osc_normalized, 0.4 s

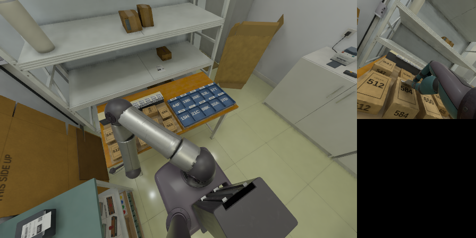R 442 276 863, 63 2 -78, 78 -11 62, 0, tips 15 42 125, 17 54 126, 7 44 69, -10 40 61, -21 40 55. Base. Camera 5 122 1620, 49 -27 -83, -47 -88 0

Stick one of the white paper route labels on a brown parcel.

[0.005, 0.004, -0.084, 0.002, 0.318, 0.000, 1.00, 0.000, 0.000, 0.000, 0.000, 0.000, 0.000, 0.000, 0.000, 0.000, 0.000, 0.000, 0.000, 0.000, 0.000, 0.000, 0.000, 0.000, 0.000]
